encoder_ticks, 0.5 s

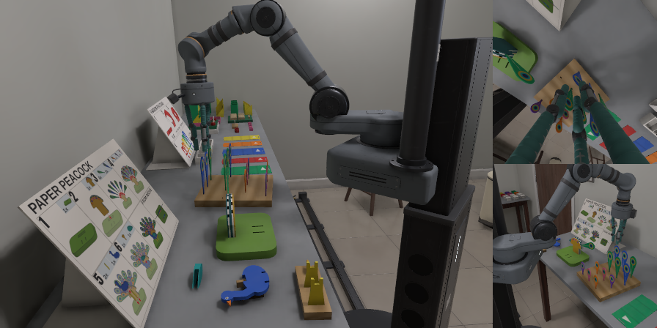R joints -26 -2 29 87 -19 78 59, 536 267 192, -4 3 -100, 80 60 -1, 26. Torso joints 723. Base. Camera -268 940 476, 64 -70 -32, -75 -66 -4
1751,2022,2377,3033,1833,2932,2715,26,723,0,0,2048

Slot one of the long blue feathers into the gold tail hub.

1738,2024,2378,3043,1812,2901,2755,26,723,0,0,2048
